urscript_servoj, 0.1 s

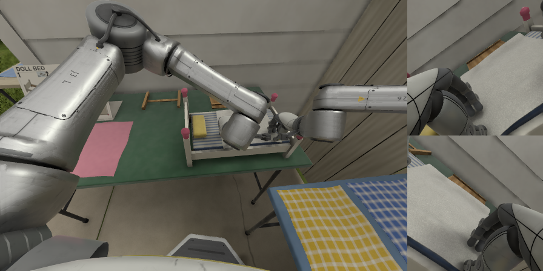R joints 89 78 -96 126 -137 52 -101, 568 -242 122, 18 -2 -98, 97 18 17, 22, tips 15 31 134, 25 69 136, 7 70 135, -12 70 132. L joints 104 24 -95 111 -125 88 -55, 532 -54 122, 18 -2 -98, -97 -18 -17, 23, tips 15 -31 134, 25 -69 135, 6 -70 136, -12 -70 132. Torso joints 632. Base. Head 6 48. Camera 133 7 569, 66 7 -75, 11 -99 0
servoj([1.5559, 1.3615, -1.6707, 2.2007, -2.3991, 0.9018, -1.7660]) # right
rq_move(201) # right
set_thumb([0.015, 0.031, 0.134]) # right
set_index([0.025, 0.069, 0.136]) # right
set_middle([0.007, 0.070, 0.135]) # right
set_ring([-0.012, 0.070, 0.132]) # right
servoj([1.8151, 0.4246, -1.6516, 1.9305, -2.1852, 1.5293, -0.9523]) # left
rq_move(200) # left
set_thumb([0.015, -0.031, 0.134]) # left
set_index([0.025, -0.069, 0.135]) # left
set_middle([0.006, -0.070, 0.136]) # left
set_ring([-0.012, -0.070, 0.132]) # left
set_torso([0.632])
set_base([0.000, 0.000, 0.0000])
set_head([0.1055, 0.8374])

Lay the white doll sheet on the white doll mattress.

servoj([1.5722, 1.3719, -1.6694, 2.2033, -2.3729, 0.9026, -1.7834]) # right
rq_move(176) # right
set_thumb([0.014, 0.021, 0.136]) # right
set_middle([0.007, 0.069, 0.136]) # right
set_ring([-0.012, 0.071, 0.132]) # right
servoj([1.8281, 0.4336, -1.6418, 1.9362, -2.1698, 1.5323, -0.9596]) # left
rq_move(179) # left
set_thumb([0.014, -0.023, 0.136]) # left
set_middle([0.006, -0.070, 0.135]) # left
set_base([0.000, 0.000, 0.0002])
